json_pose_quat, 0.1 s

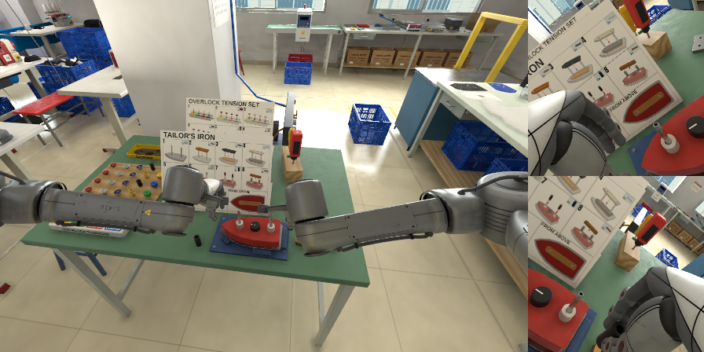R 578 -6 153, 0 0 -100, 100 1 0, 9, tips 17 39 134, 25 63 135, 7 64 135, -11 44 62. L 591 221 152, 0 0 -100, -100 -2 0, 32, tips 15 -26 134, 26 -75 135, 7 -76 136, -11 -44 71. Base. Head 8 40. Camera 141 13 693, 75 11 -65, 14 -99 0
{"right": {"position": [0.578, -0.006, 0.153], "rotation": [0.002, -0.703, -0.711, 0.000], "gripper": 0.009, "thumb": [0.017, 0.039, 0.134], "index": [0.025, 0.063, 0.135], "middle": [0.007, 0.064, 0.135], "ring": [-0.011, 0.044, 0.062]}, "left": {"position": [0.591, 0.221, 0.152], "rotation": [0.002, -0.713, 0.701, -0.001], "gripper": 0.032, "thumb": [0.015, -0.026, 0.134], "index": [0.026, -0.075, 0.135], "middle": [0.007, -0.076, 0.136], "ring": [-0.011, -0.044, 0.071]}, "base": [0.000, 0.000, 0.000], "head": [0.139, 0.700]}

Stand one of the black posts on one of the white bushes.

{"right": {"position": [0.593, 0.022, 0.189], "rotation": [0.001, -0.703, -0.711, 0.000], "gripper": 0.000, "thumb": [0.018, 0.058, 0.127], "index": [0.023, 0.052, 0.131], "middle": [0.006, 0.054, 0.131], "ring": [-0.011, 0.045, 0.060]}, "left": {"position": [0.574, 0.262, 0.134], "rotation": [0.002, -0.713, 0.702, -0.001], "gripper": 0.033, "thumb": [0.014, -0.026, 0.134], "middle": [0.007, -0.076, 0.135], "ring": [-0.011, -0.044, 0.072]}}
